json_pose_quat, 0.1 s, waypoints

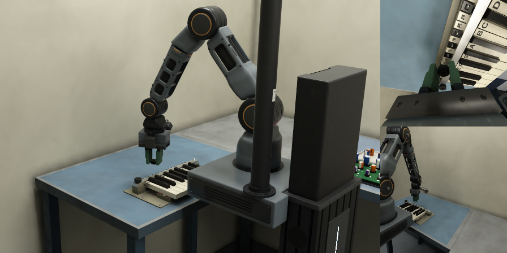R 412 106 85, 0 1 -100, -89 -46 -1, 24. Base. Camera -786 1279 735, 63 -71 -30, -75 -67 2
{"arm": {"position": [0.412, 0.106, 0.085], "rotation": [0.004, -0.854, 0.521, 0.001], "gripper": 0.024}, "base": [0.000, 0.000, 0.000]}

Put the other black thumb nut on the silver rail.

{"arm": {"position": [0.408, 0.014, 0.084], "rotation": [0.000, -0.916, 0.400, -0.004], "gripper": 0.000}}
